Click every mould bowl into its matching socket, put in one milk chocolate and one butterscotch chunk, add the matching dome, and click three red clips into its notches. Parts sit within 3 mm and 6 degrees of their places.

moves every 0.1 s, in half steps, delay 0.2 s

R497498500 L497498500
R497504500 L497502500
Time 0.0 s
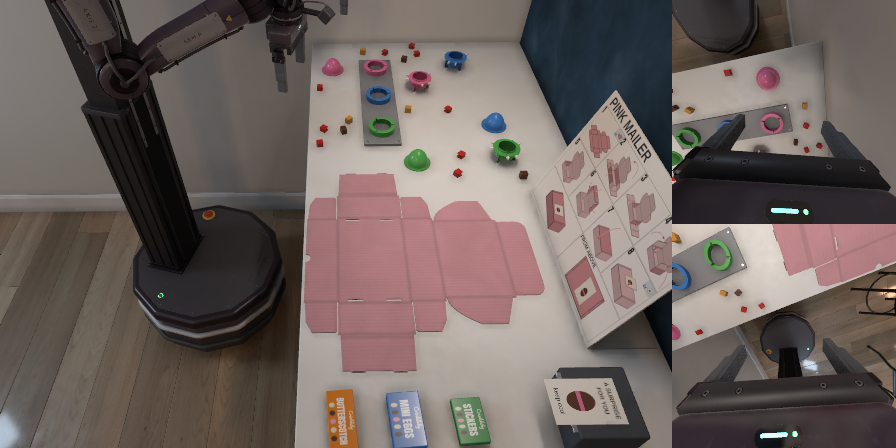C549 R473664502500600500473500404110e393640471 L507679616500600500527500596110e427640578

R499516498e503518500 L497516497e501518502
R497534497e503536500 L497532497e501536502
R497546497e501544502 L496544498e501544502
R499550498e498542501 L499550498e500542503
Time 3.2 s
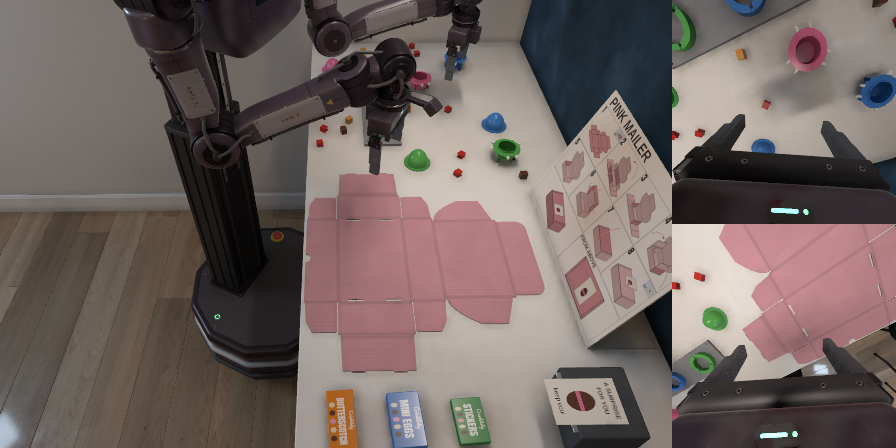C549 R527684454500600500454500411110e442660441 L584699559500600500546500589110e497660538

B525498489
B518499492
B510499495
hold
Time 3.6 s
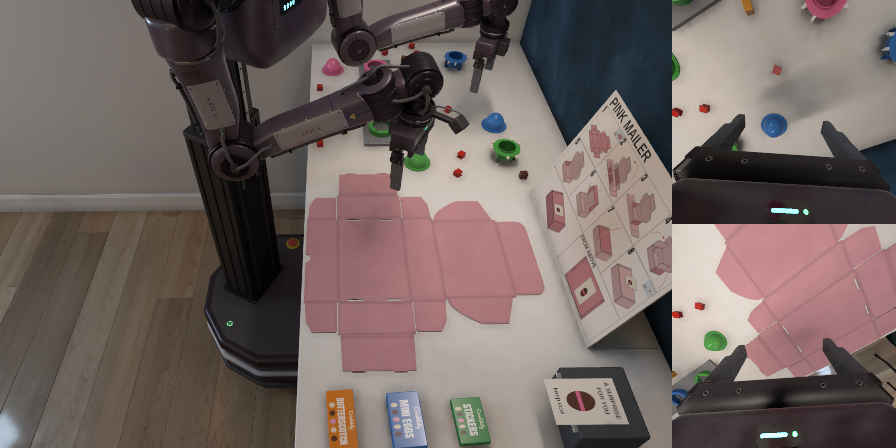C549 R535684445500600500450500413110e450660434 L596699547500600500549500587110e508660530

hold
hold
hold
hold
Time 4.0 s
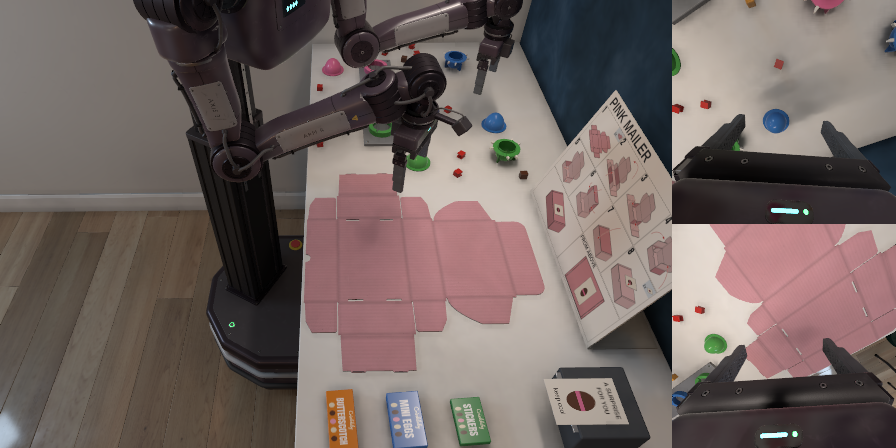C549 R535684445500600500450500413110e450660434 L596699547500600500549500587110e509660529

hold
hold
hold
hold
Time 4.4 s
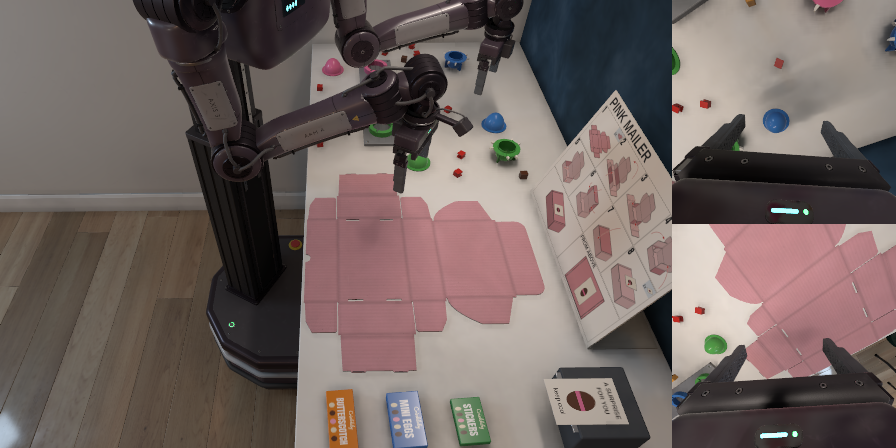C549 R536684444500600500450500413110e451660434 L596699547500600500550500587110e509660529

hold
L499498498
L502496499502502499500
L507494496503508497500
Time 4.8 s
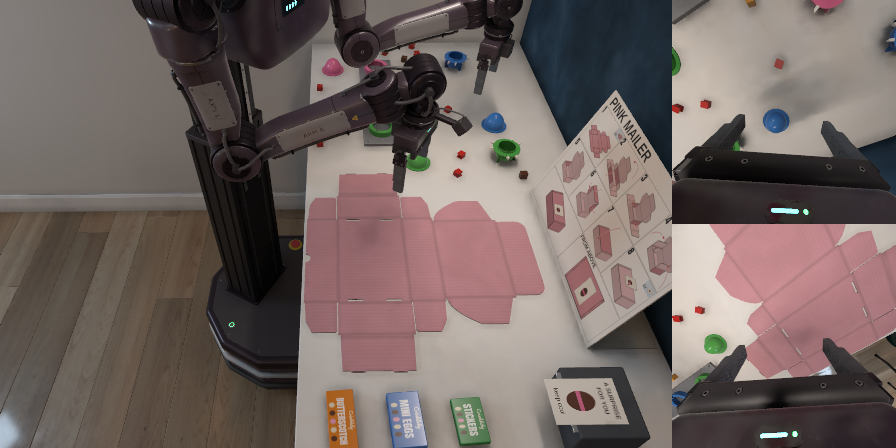C549 R535684444500600500450500413110e451660434 L596699547500600500550500587110e509660529

L516490494506514495500
L524486491508520491500
L531482487509526489500
L537478482512532490500e520496515
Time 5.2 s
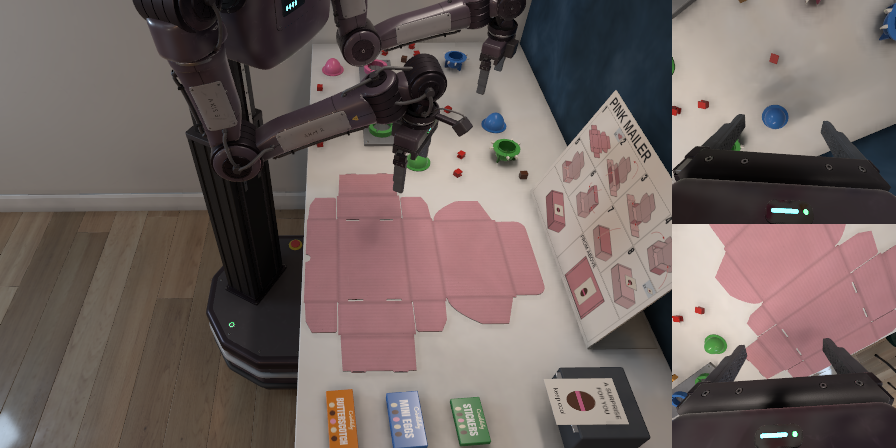C549 R535684444500600500450500413110e451660434 L601697545505600505560493580110e510660531

L540476477515538487500e523494515
L544474471516544484500e522494520
L546474464517550486500e525492524
L544474456520554486500e529490528
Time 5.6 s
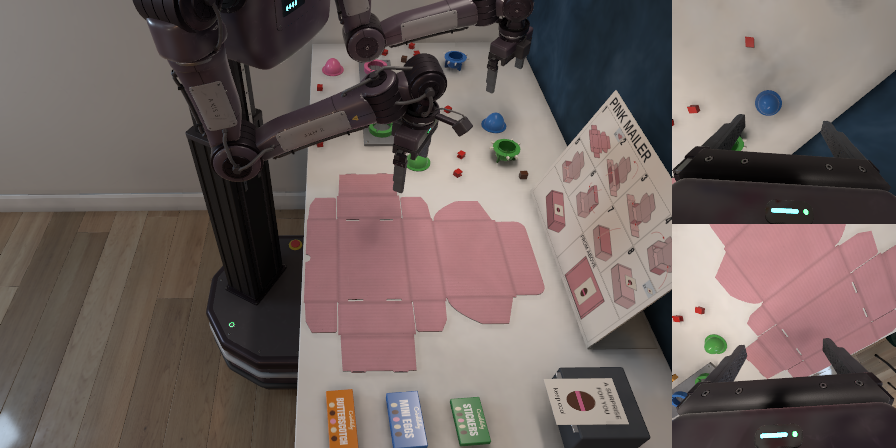C549 R536684444500600500450500413110e451660434 L609693541515598512577480560110e514659535

L540476448520560486500e530488530
L534478441521566488500e530486532
L526482434524570491500e534482537
L518484431526572491500e540476542
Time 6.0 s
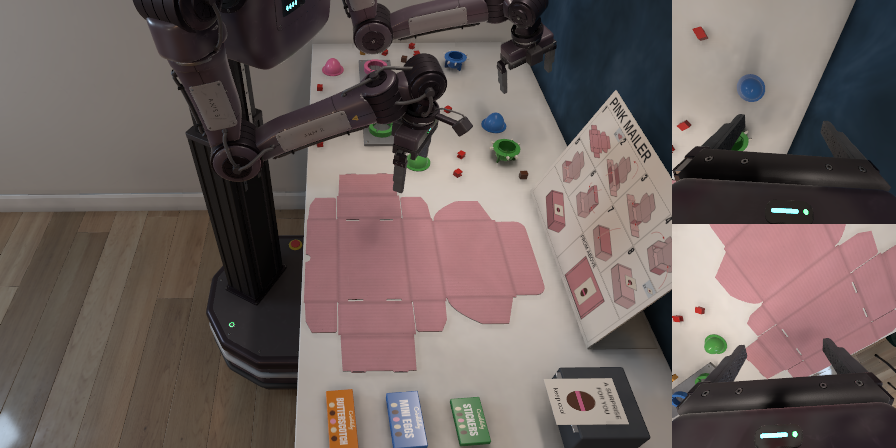C549 R536684444500600500450500413110e451660434 L619688530532593517593466516110e520656542

L509486435525564492500e546472545
L504488445523550494500e547466544
L499492459523536494500e546462542
L493500472523530494500e543458545
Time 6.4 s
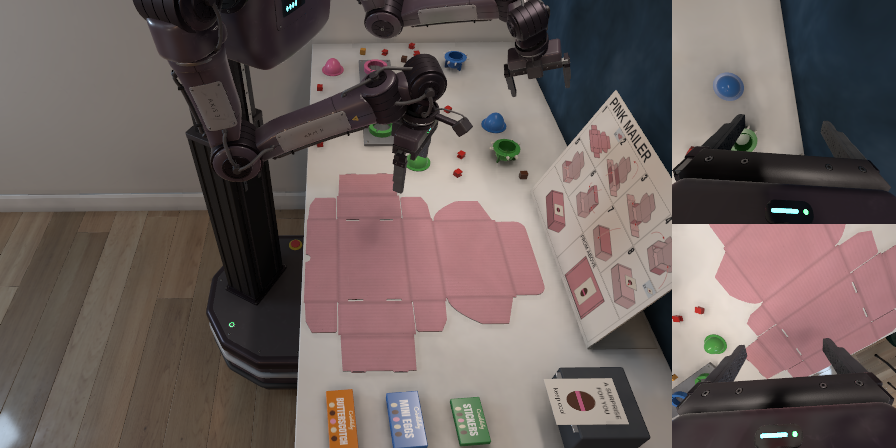C549 R535684444500600500450500413110e451660434 L622685516545588516586463465110e529650551

L486510486523526496500e540456545
L483516496519520497500e542450541
L486518493509512498500e544446537
L492514481490500498500e546444527
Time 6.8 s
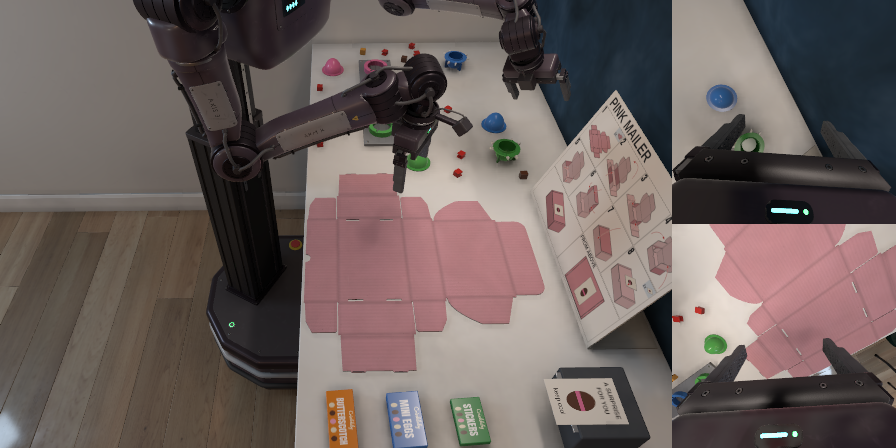C549 R535684444500600500450500413110e451660434 L620687512552583522576468443110e538640561

L496508470475488498500e548440520
L497504471466476500500e545438517
L492506484463470505500e538438515
L488510502465464511500e531438518
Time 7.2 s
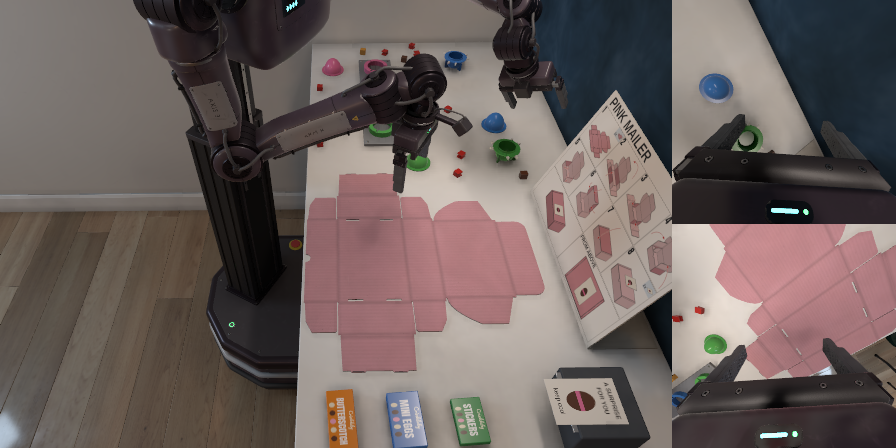C549 R535684444500600500450500413110e451660434 L619690507552585513579459455110e547627567

L484512521469460513500e524440519
L481512537473456515500e518442521
L477514548474452516500e511446522
L476514556477450516500e505448522
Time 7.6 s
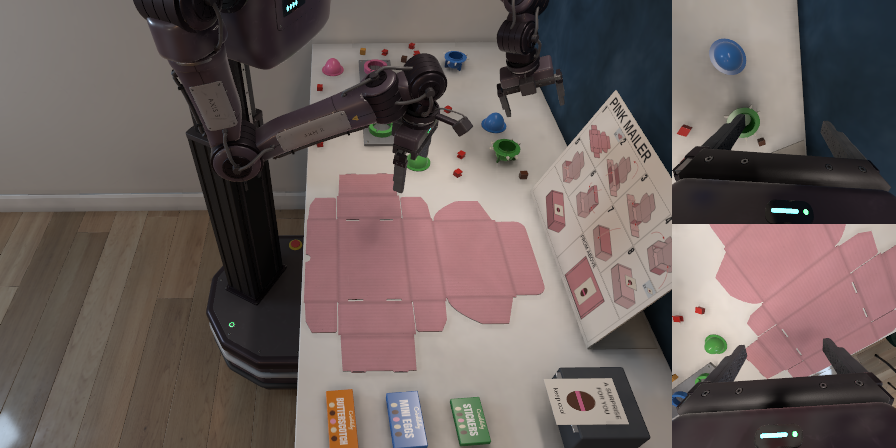C549 R535684444500600500450500413110e451660434 L617693511541591506591460490110e553614572

L473512561481448518500e501452523
L470510564484446518500e498458520
L466508562486448517500e494462521
L465506561486450517500e491466520
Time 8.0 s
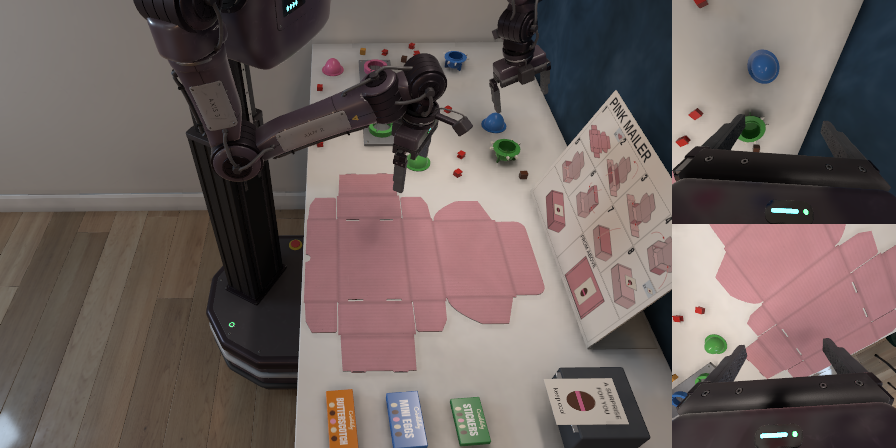C549 R536684444500600500450500413110e451660434 L611696525526596506591474533110e553603577

L464506556488450517500e490472519
L465504552490454516500e488478517
L466504547492458515500e490484513
L468502540495462512500e489484515
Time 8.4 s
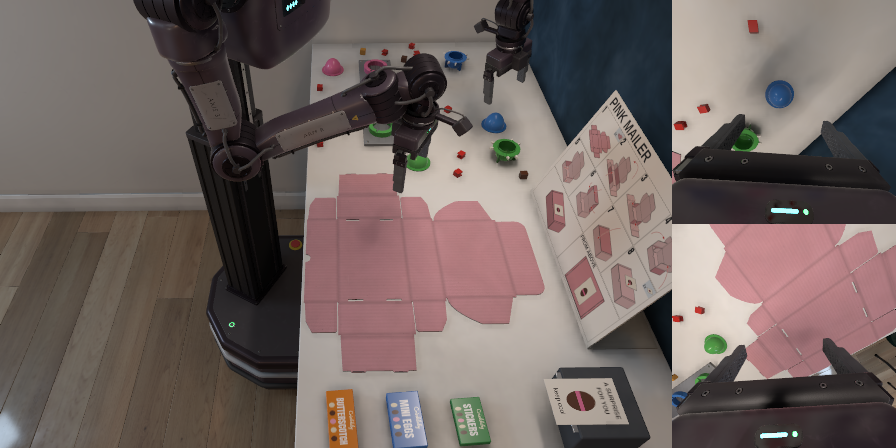C549 R535684444500600500450500413110e450660434 L604698537512599503574489566110e550596582

L472500532496468511500e492488509
L475500523495474509500e495490507
L477500519496478508500
L485498513498486504500
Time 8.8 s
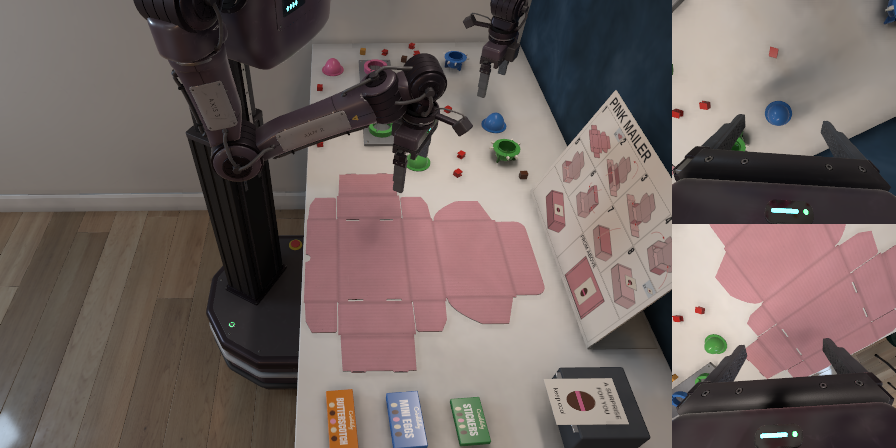C549 R536684444500600500450500413110e451660434 L598699545502600501556498583110e547593585

L491498508500492503500
hold
hold
hold
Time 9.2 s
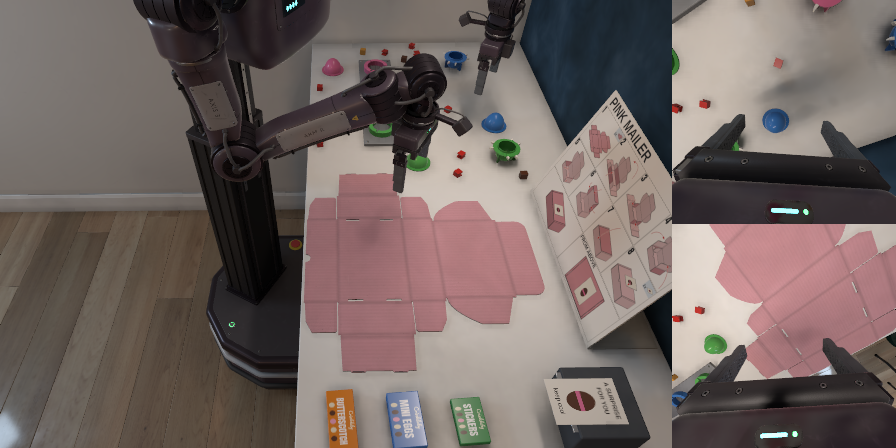C549 R535684444500600500450500413110e451660434 L597699547499600500549500587110e546592586

hold
L494498499
L494496499
hold
hold
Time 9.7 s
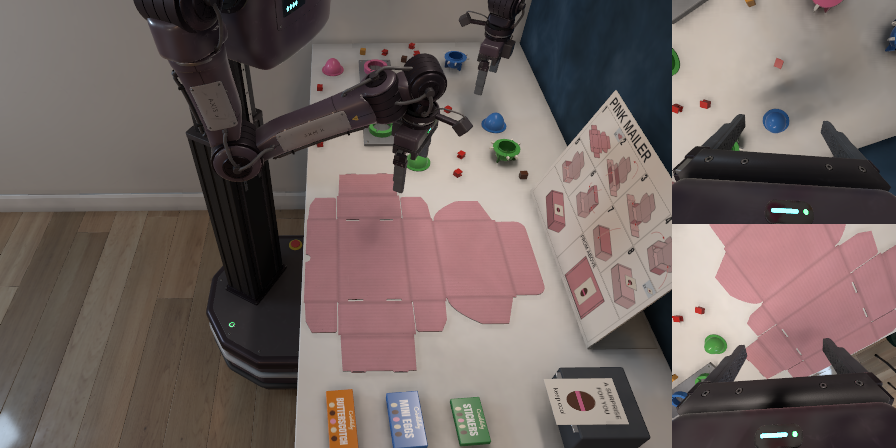C549 R535684444500600500450500413110e451660434 L596699547499600500549500587110e546592586

hold
L498498491500502500460
L500500479499506498460
L507506455499514498460
L512514427500520500500
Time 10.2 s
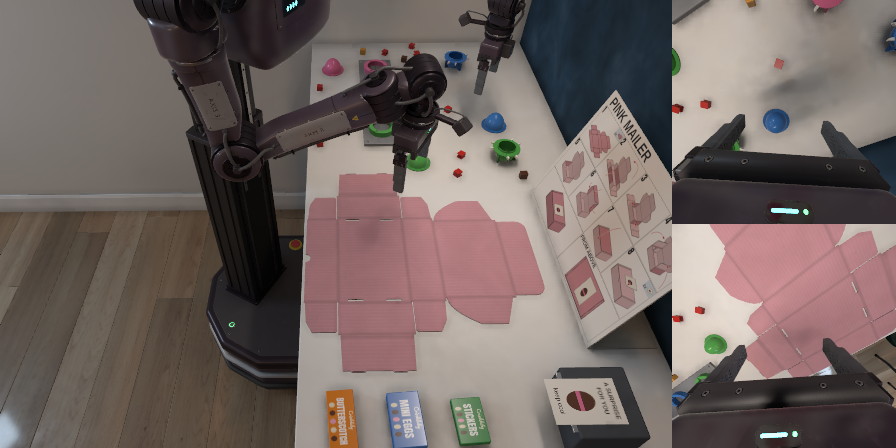C549 R535684444500600500450500413110e451660434 L597699545500600500551500586110e547593586

L519526404500528500460
L521534388502532499471
L522538386502534499500
L520538390499532498500e547530406
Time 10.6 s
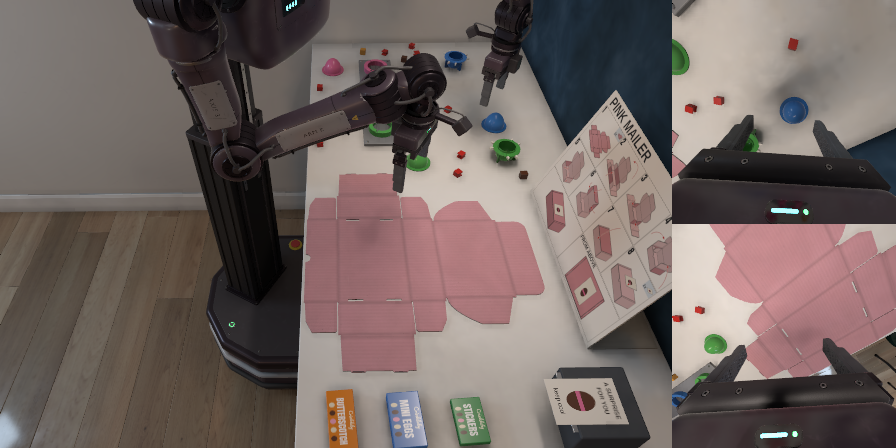C549 R536684444500600500450500413110e451660434 L601705525500600500567500574064e557599573

L515532409499528498500e536522415
L513522432499520498500
L506512461500512500500
L500504484
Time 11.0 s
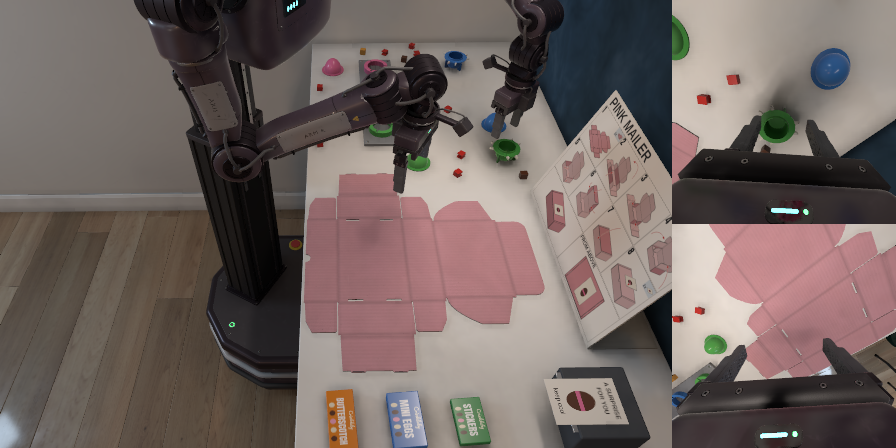C549 R536684444500600500450500413110e451660434 L605712505500600500581500558064e565604555

hold
L497498500
hold
hold
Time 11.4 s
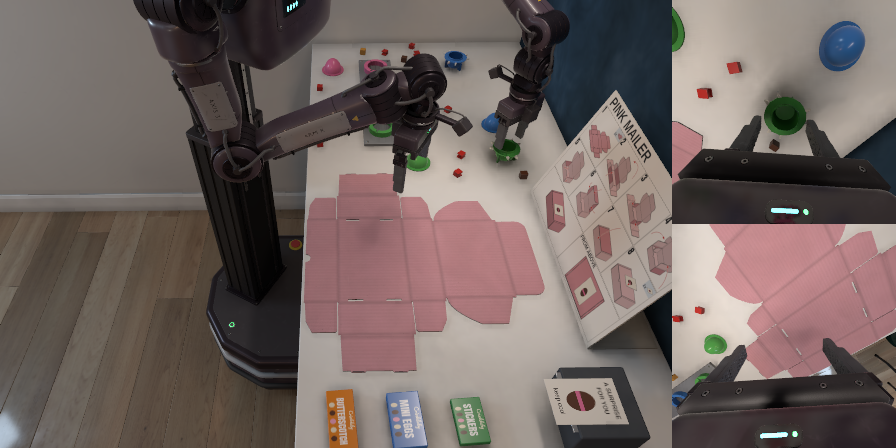C549 R535684444500600500450500413110e451660434 L605713503500600500582500557064e566605552

hold
L497500500
L498506501
L498514501
L497518500
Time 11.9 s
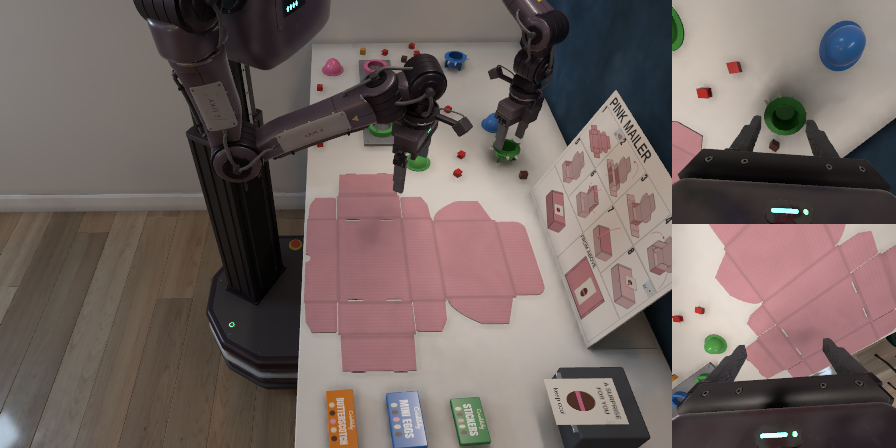C549 R535684444500600500450500413110e451660434 L606714503500600500582500557064e566605552

L497516500
L497508500
L497502500
L497500500500502497475
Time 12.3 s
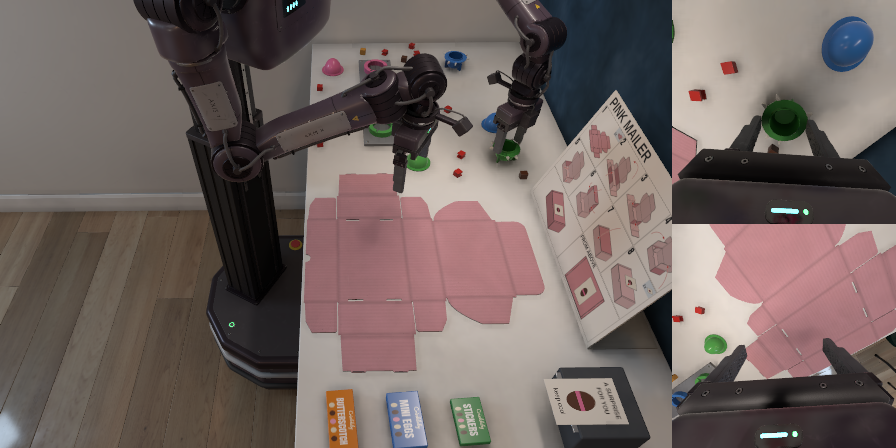C549 R536684444500600500450500413110e451660434 L606718503500600500582501557064e566607551

hold
L497498500500500500500
hold
hold
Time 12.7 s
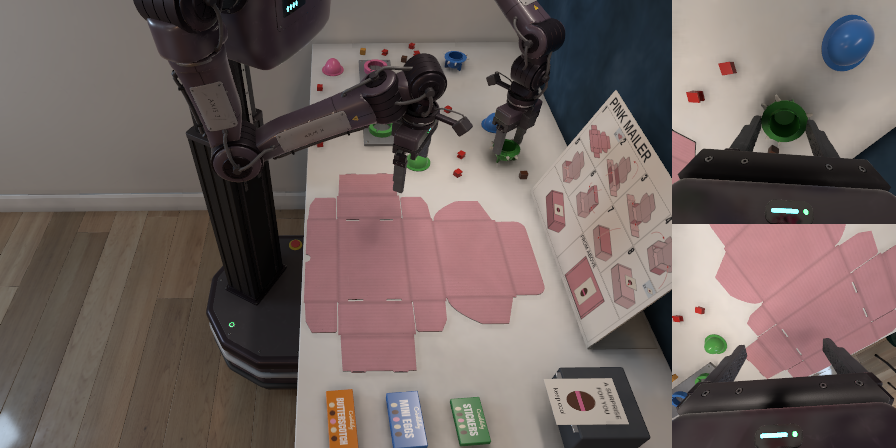C549 R535684444500600500450500413110e451660434 L606718503500600500583500556051e566607551

hold
L497496500
L497486500
L491472502
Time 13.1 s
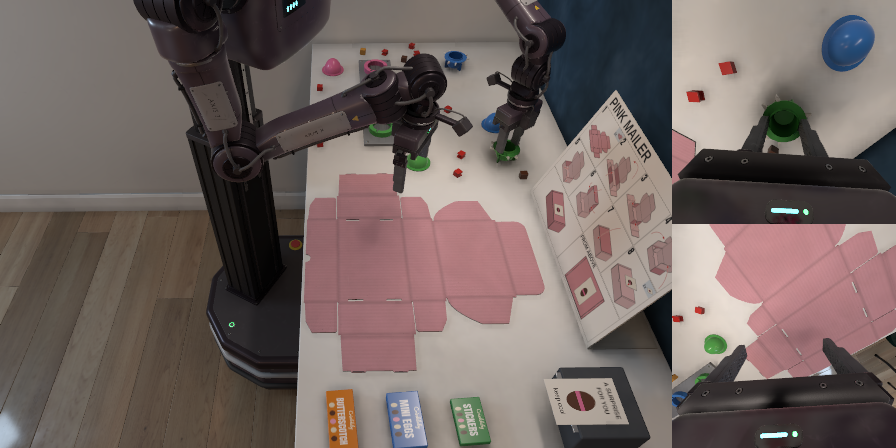C549 R535684444500600500450500413110e451660434 L606718503500600500583500556044e566607551

L471450509500496500500
L446432516500492500500
L417440528500490500500
L396462535500488500500
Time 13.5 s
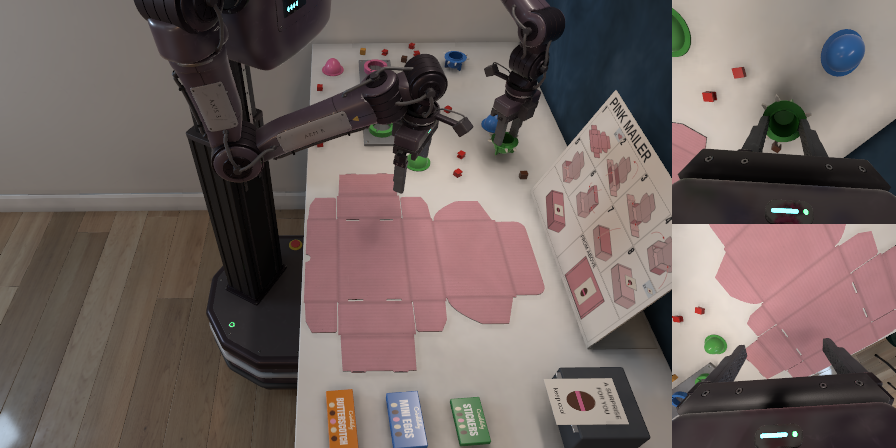C549 R536684444500600500450500413110e451660434 L600708505501600500581500559044e564603560

L384484539501486502500e466482562
L383494538501486502500
L382498536500486500500
L381500539498486501500
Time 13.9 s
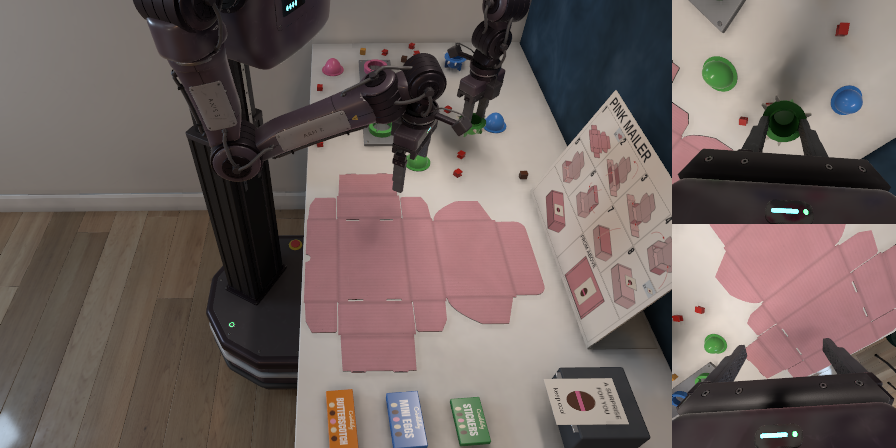C549 R535684444500600500450500413110e451660434 L576703513501600500575499566044e556598575

L381500539498486501500
L381500539500486500500
L381500539501486502500
L387502537501486502500
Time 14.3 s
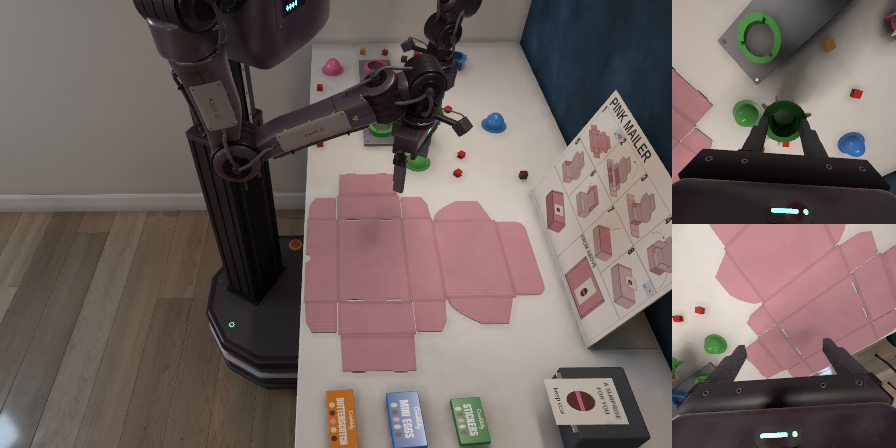C549 R535684444500600500450500413110e451660434 L548703523501600500566500575044e546595586

L405514530500488500500
L428526523500490500500
L458526515
L481520505
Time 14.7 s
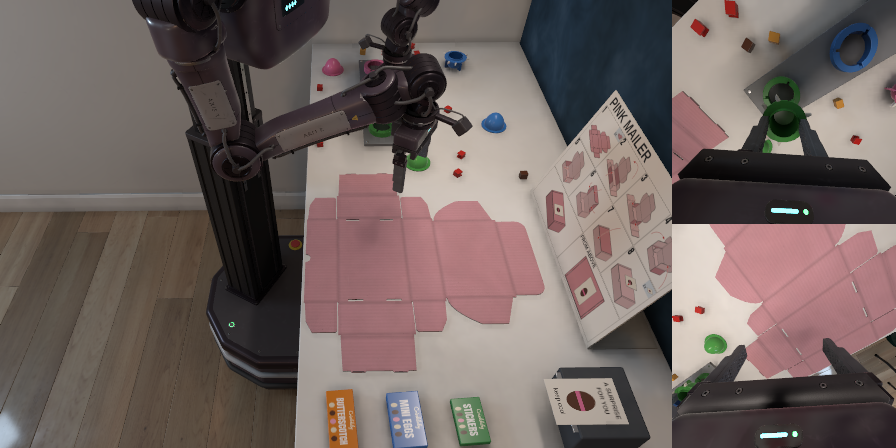C549 R535684444500600500450500413110e451660434 L530706529501600500560499580044e540593591

L493512501
hold
hold
hold
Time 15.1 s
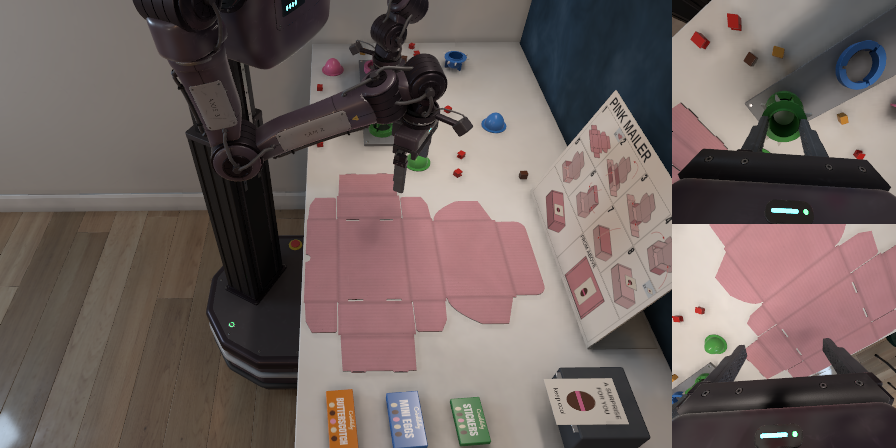C549 R536684444500600500450500413110e451660434 L528710530500600500559500580045e540594591

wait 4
L499500498
hold
hold
hold
L497500500
L499504498
L497514500
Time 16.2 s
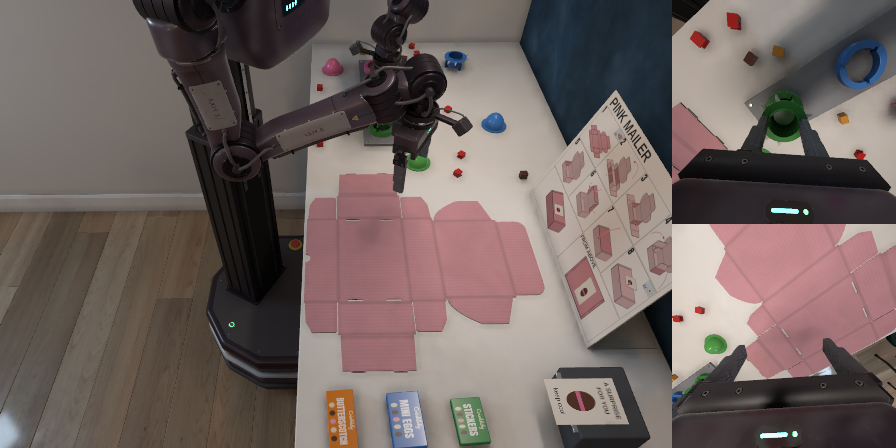C549 R535684444500600500450500413110e451660434 L528710530500600500559500580045e540595591

L497520500
L497524500
L497526500
L497524500
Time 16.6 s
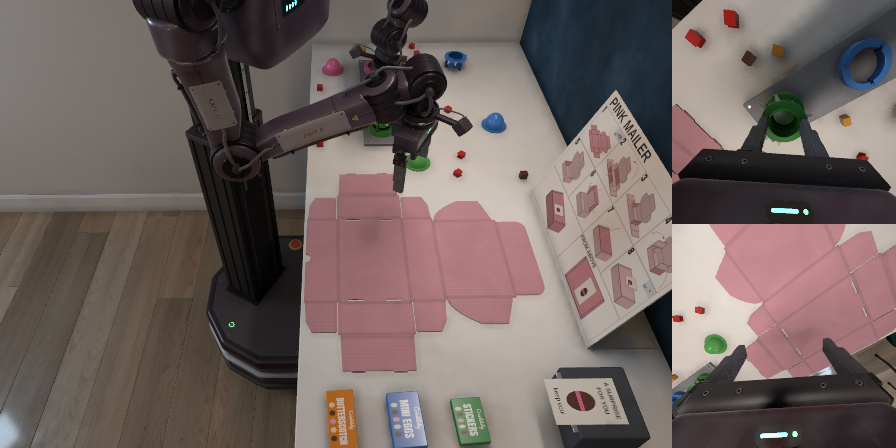C549 R535684444500600500450500413110e451660434 L528714530500600500559500580045e541597589

L499524498e514510488
L499528498
L499528498
L499528498498498501500
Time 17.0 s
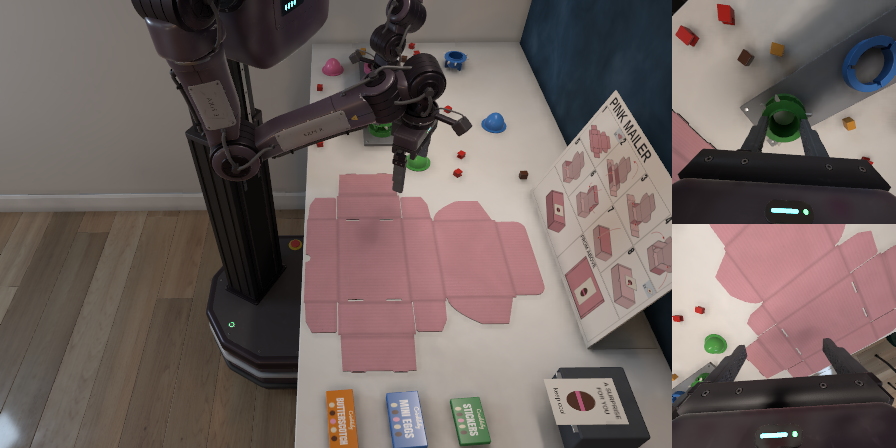C549 R535684444500600500450500413110e451660434 L528716530501600500560500580045e543597588

hold
L499518498
L499508498
L499500498
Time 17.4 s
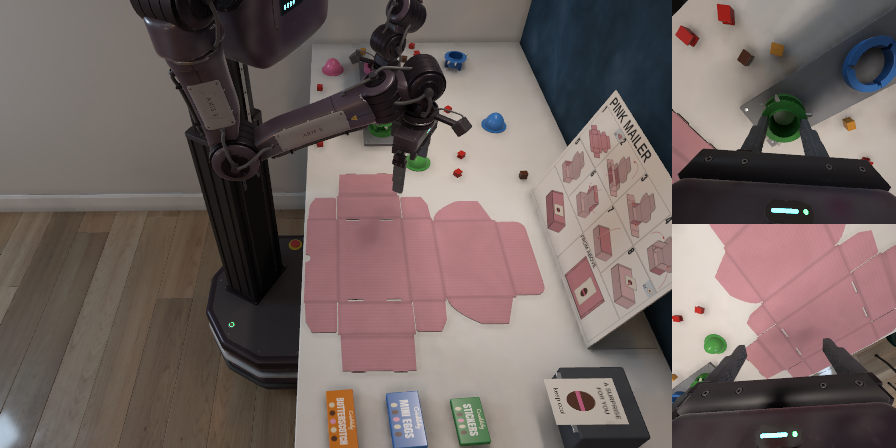C549 R535684444500600500450500413110e451660434 L528716530500600500559500580045e542597589

L499494498
hold
hold
L497492497
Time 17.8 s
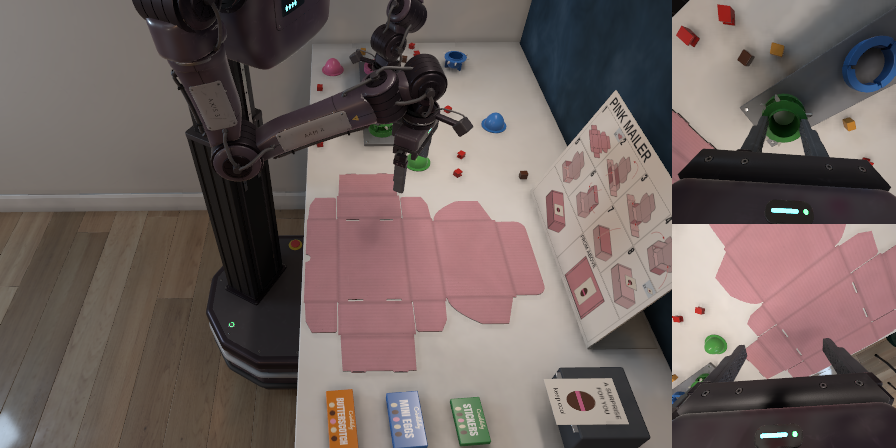C549 R536684444500600500450500413110e451660434 L528716530500600500559500580045e542597589

hold
hold
L497492497499500498510
L499492498499500498508
hold
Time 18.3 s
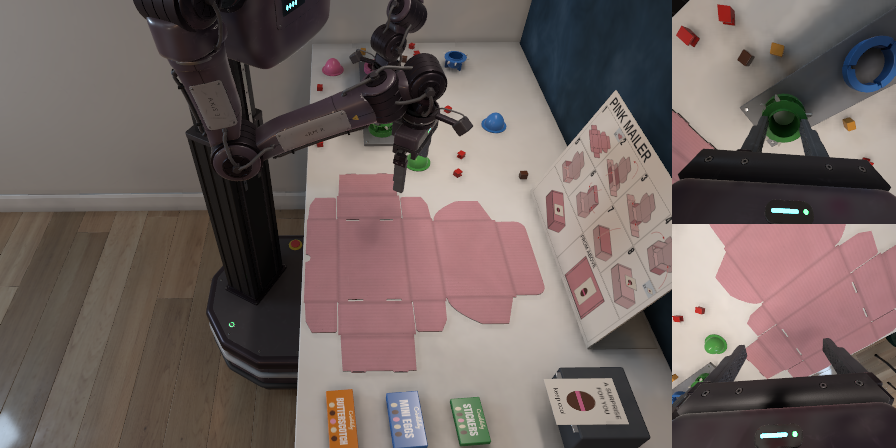C549 R536684444500600500450500413110e451660434 L528716530500600500559500580045e542597589

hold
L499494498
hold
L497496503
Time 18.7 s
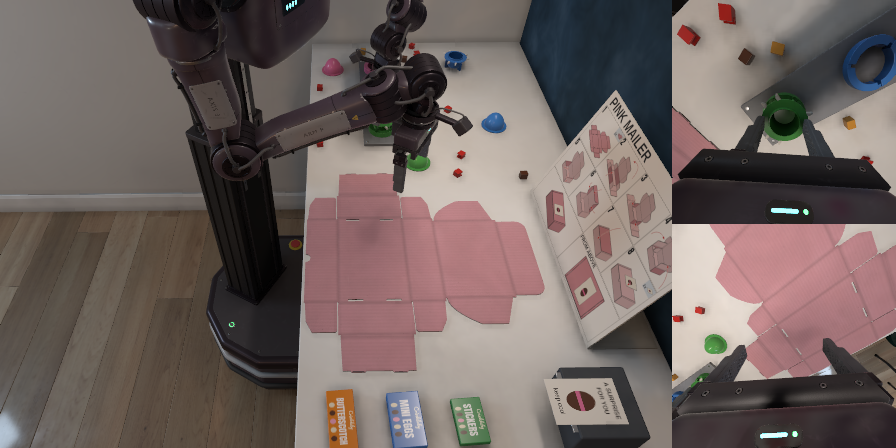C549 R535684444500600500450500413110e451660434 L528715530501600499559500580053e542597589

L497484503
L506474510
L518472524
L533478546500498500510
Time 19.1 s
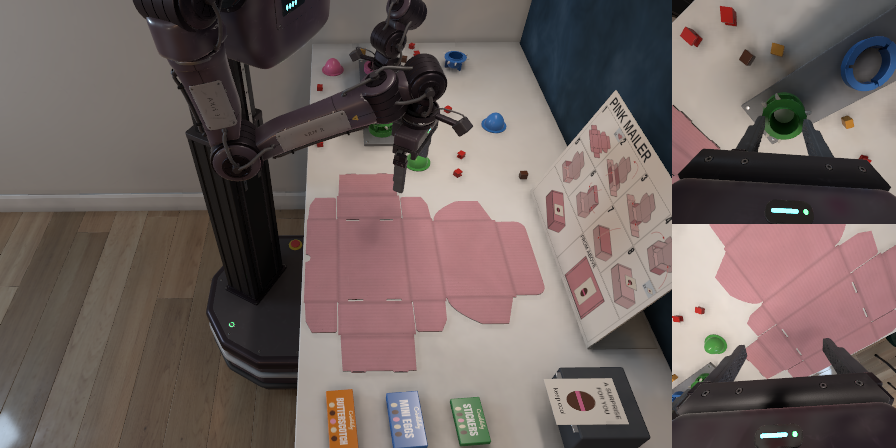C549 R536684444500600500450500413110e451660434 L529712531500600499559500580053e540594591

L549490568
L561498585
L567500590
L567498590e466476515
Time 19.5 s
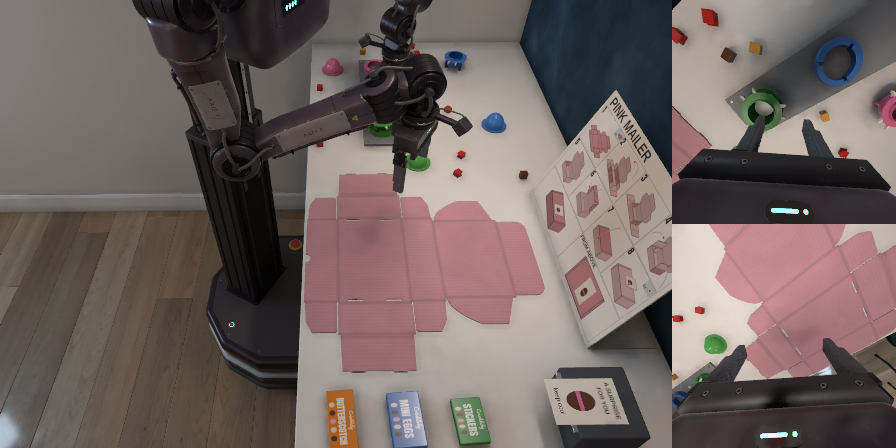C549 R535684444500600500450500413110e451660434 L538709542500600499559500581054e531585597

L567498590e471486512
L567498590
L566498591
L566498591
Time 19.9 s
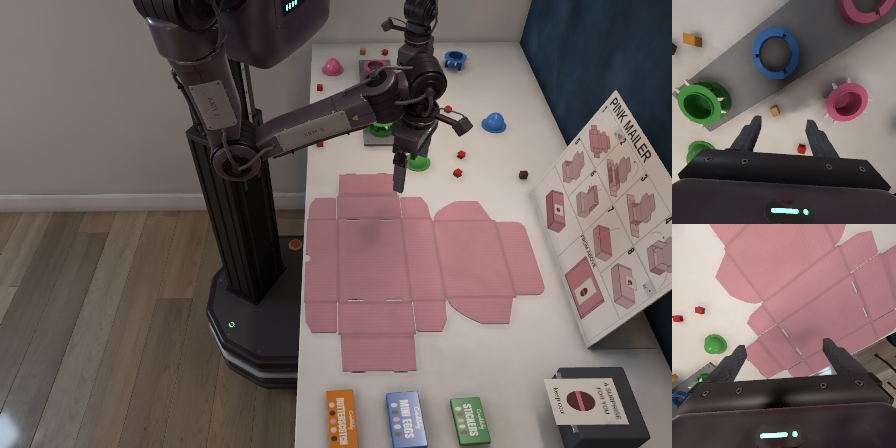C549 R535684444500600500450500413110e451660434 L553709562500600499559501581063e524580600

L567500593
L567500590
L567498590
L567496590
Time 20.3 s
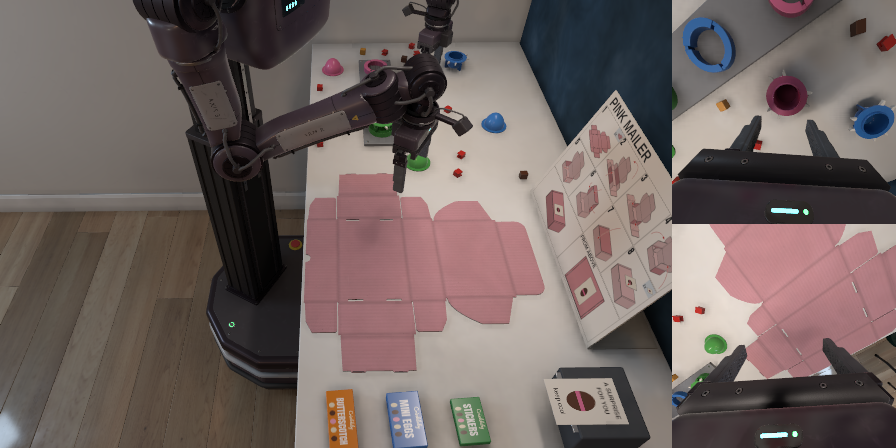C549 R536684444500600500450500413110e451660434 L571709585500600499559501581063e526581599

L565498587
L557504578
L544512562
L529516541
